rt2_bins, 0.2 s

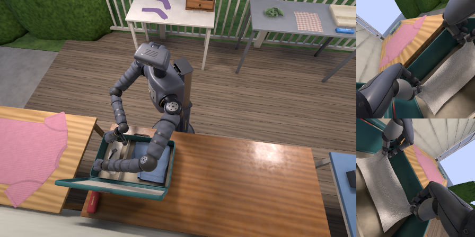R 522 51 106, 13 -21 -97, 99 -8 15, 0, tips 15 34 124, 21 48 125, 2 46 125, -13 47 122, -28 49 109. L 628 206 106, 5 0 -100, -70 71 -4, 0, tips 16 -37 125, 22 -51 126, 8 -50 126, -13 -47 122, -28 -49 109. Base. Camera 293 711 1392, -21 -41 -88, -89 46 0

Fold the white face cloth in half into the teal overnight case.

0 131 126 122 128 128 128 255 128 128 128 128 128 128 128 128 128 128 128 128 128 128 128 131 126 121 128 128 128 254 128 128 128 128 128 128 128 128 128 128 128 128 128 128 128 128 128 128
